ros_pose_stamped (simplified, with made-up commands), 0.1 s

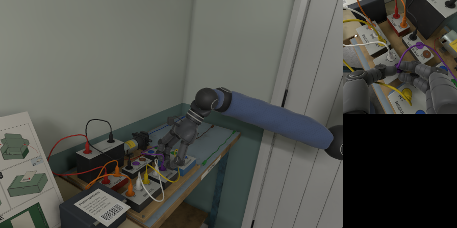R 846 -133 881, 44 26 -86, 51 -86 0, 2, tips 0 -18 159, 15 7 156, -15 8 158. Base. Camera 742 553 1304, 12 -94 -33, -98 -16 8
pose: {position: {x: 0.8457, y: -0.1328, z: 0.8809}, orientation: {x: -0.929, y: -0.257, z: -0.256, w: 0.069}}
gripper: {position: 0.0023}
thumb: {thumb_x: 0.0000, thumb_y: -0.0177, thumb_z: 0.1587}
index: {index_x: 0.0152, index_y: 0.0067, index_z: 0.1561}
middle: {middle_x: -0.0152, middle_y: 0.0076, middle_z: 0.1580}
base: {forward: 0.0000, left: 0.0000, turn_left: 0.000}

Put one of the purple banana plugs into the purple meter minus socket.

pose: {position: {x: 0.8434, y: -0.1332, z: 0.8681}, orientation: {x: -0.930, y: -0.258, z: -0.251, w: 0.068}}
gripper: {position: 0.0000}
thumb: {thumb_x: 0.0000, thumb_y: -0.0104, thumb_z: 0.1559}
index: {index_x: 0.0152, index_y: 0.0018, index_z: 0.1576}
middle: {middle_x: -0.0152, middle_y: 0.0078, middle_z: 0.1580}
